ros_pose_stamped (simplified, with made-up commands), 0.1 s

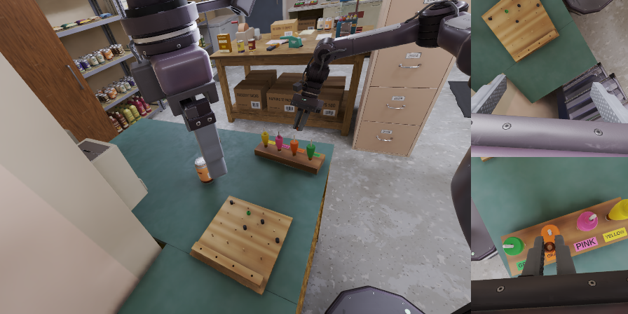R 461 -460 177, 24 44 -87, 88 -47 0, 13. L 504 86 513, 0 0 -100, -71 71 0, 110. Base. Camera 348 277 677, 38 -66 -64, -91 -37 -17
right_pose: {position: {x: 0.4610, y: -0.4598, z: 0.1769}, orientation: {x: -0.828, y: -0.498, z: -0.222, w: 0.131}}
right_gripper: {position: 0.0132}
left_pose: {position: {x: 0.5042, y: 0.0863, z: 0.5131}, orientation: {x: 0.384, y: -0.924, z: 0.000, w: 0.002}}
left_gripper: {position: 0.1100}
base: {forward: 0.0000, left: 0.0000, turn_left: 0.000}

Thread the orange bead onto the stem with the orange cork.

right_pose: {position: {x: 0.4646, y: -0.4543, z: 0.1767}, orientation: {x: -0.828, y: -0.498, z: -0.222, w: 0.132}}
right_gripper: {position: 0.0000}
left_pose: {position: {x: 0.5045, y: 0.0861, z: 0.5130}, orientation: {x: 0.384, y: -0.924, z: 0.000, w: 0.002}}
